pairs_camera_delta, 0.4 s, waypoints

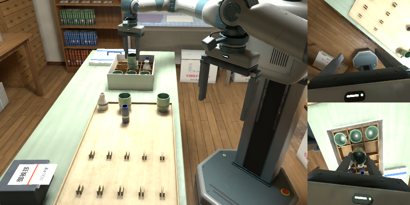R -115 -245 1329, 0 85 53, -93 -19 30, 53. L 193 7 700, 0 85 53, -68 -39 62, 128. Base. Camera 632, 0 -85 -53

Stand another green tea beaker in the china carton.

R: position x=+0 y=+50 z=+31 rotation rx=+0.0 ry=+0.0 rz=+0.2 grip=-6 | L: position x=+0 y=+1 z=-1 rotation rx=+0.0 ry=+0.0 rz=+0.1 | base forward=+0 left=+1 turn_left=+0.0
